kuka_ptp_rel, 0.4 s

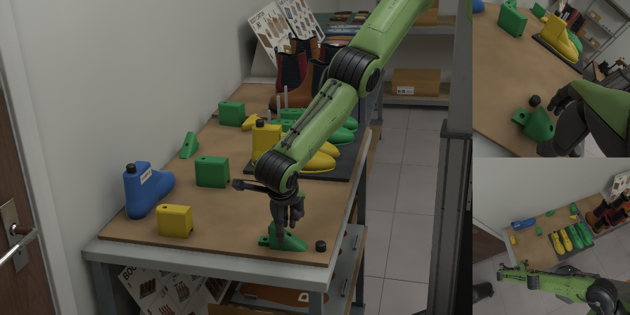R joints 47 21 18 -101 155, 450 -412 53, 0 1 -100, -100 -8 0, 56, tips 15 11 125, 24 82 125, 6 82 125, -10 40 67. Torso joints 887. Base. Camera 1528 -38 746, -83 -37 -41, -38 92 -7

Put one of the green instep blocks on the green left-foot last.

PTP_REL {A1 -0.53, A2 0.09, A3 1.40, A4 -0.96, A5 -0.05}
GRIP(55.5)
SET_torso({t1 -19.6})
